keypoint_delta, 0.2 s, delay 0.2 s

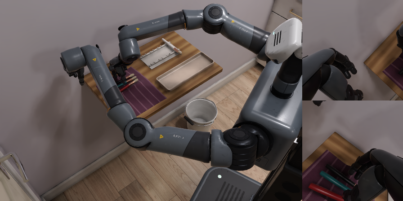R -151 986 931, 7 99 -10, -57 13 81, 34, tips 17 21 124, 26 72 125, 6 72 124, -13 40 66. L -306 912 862, 0 100 -1, 43 -1 -90, 37, tips 17 -20 124, 26 -74 124, 6 -73 124, -13 -40 67. Base. Camera 1887, -1 78 63, 100 1 0

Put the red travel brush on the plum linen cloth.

R494507507508496487503502494t500500500i500500500m500500500r500500500 L500500500502500496498501504t500500500i500500500m500499500r500500500 B500500500
